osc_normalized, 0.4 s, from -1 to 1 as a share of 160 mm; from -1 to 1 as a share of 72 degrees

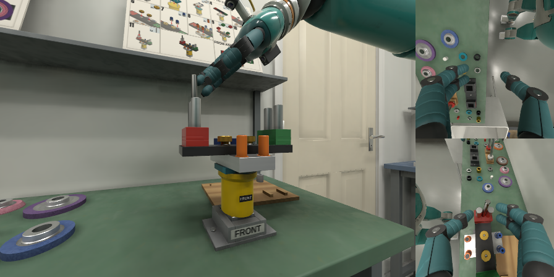R 399 -99 256, 15 72 -68, 99 -6 15, 39, tips 0 -29 145, 12 27 146, -12 28 146. L 317 207 235, 1 -1 -100, -100 3 -1, 56, tips 0 37 146, 12 -36 147, -12 -36 147. Base. Head -18 0. Camera 185 -28 162, 95 -31 0, -31 -95 0

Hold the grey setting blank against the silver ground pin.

[-0.016, -0.062, 0.018, 0.000, 0.000, 0.000, 0.37, 0.000, 0.000, 0.000, 0.000, 0.000, 0.000, 0.000, 0.000, 0.000, 0.000, 0.000, 0.000, 0.000, 0.000, 0.000, 0.11, 0.000, 0.000, 0.000, 0.000, 0.000, 0.000, 0.000, 0.000, 0.000, 0.000, 0.000, 0.000, 0.000, 0.000]
